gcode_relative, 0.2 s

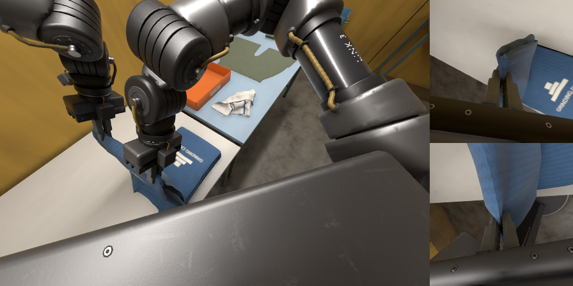R 258 102 1137, -29 36 -88, 56 -69 -47, 7. L 422 237 1137, -29 36 -89, 56 -69 -46, 7. Base. Head -15 60. Camera 115 -17 1492, 48 -13 -87, -26 -97 0

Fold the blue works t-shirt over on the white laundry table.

T1 G91 G1 X-13.3 Y16.1 Z18.7 A0.9 B0.7 C0.5 S4.7
T2 G91 G1 X-12.6 Y15.7 Z19.4 A0.8 B0.4 C0.0 S4.3
